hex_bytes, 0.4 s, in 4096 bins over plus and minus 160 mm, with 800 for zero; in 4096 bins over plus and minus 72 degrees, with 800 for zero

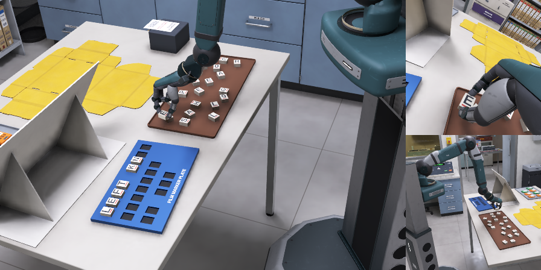R -157 884 1284, -16 96 -21, -82 -1 57, 12, tips 15 27 124, 15 65 125, 6 44 64. Base. Camera 937, -3 61 80, 100 5 0

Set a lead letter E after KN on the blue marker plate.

CE26E596F8657CD69CFFF800800800800800800800800800800800800
